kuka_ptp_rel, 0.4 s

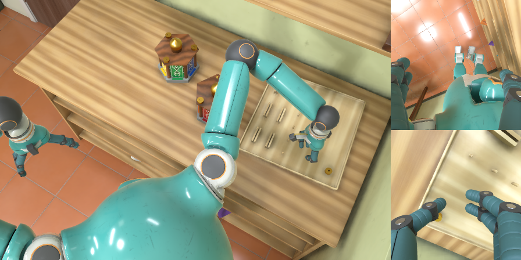R joints 118 62 111 121 83 69 47, 54 -590 97, 0 0 -100, 93 -37 0, 28, tips 0 -23 145, 12 22 146, -12 22 146. L joints 131 72 -58 121 -47 106 -1, 301 146 375, 0 0 -100, 0 -100 0, 126, tips 0 75 145, 12 -74 147, -12 -74 147. Torso joints 436. Base. Camera -225 -51 1257, 41 -19 -89, -47 -88 -3

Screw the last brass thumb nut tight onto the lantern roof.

R: PTP_REL {A1 -5.58, A2 15.87, A3 6.01, A4 -13.53, A5 -1.72, A6 -3.05, A7 -0.35}
R: GRIP(27.6)
L: PTP_REL {A1 0.02, A2 0.06, A3 0.03, A4 -0.10, A5 -0.02, A6 0.09, A7 -0.11}
